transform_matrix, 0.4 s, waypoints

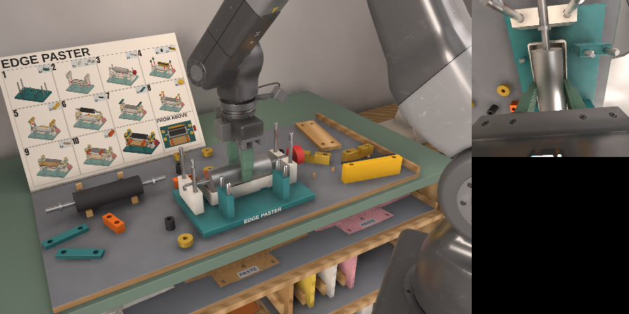R 486 -157 892, 0 0 -100, -84 55 0, 43. Base. Camera 122 483 1319, 44 -76 -48, -87 -49 -4
matrix: -0.545 -0.838 0.000 0.486 -0.838 0.545 0.001 -0.157 -0.001 0.000 -1.000 0.892; gripper: 0.043
base: 0.000 0.000 0.000

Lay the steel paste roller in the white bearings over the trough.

matrix: -0.545 -0.838 0.004 0.486 -0.838 0.545 -0.002 -0.156 0.000 -0.004 -1.000 0.893; gripper: 0.058
